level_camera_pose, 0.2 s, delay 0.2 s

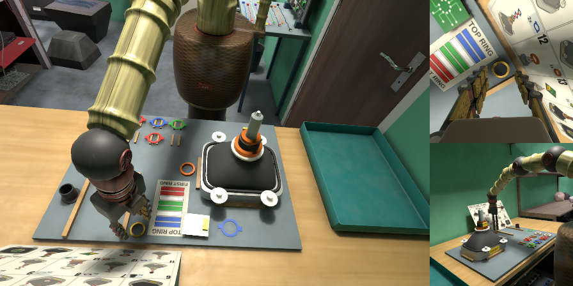R -146 571 220, 0 100 0, -51 0 -86, 52. Base. Camera 1400, 8 75 66, 99 -10 0
R464643305500600500449500414052 B500500500

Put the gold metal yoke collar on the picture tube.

R464645305500600501449501414052
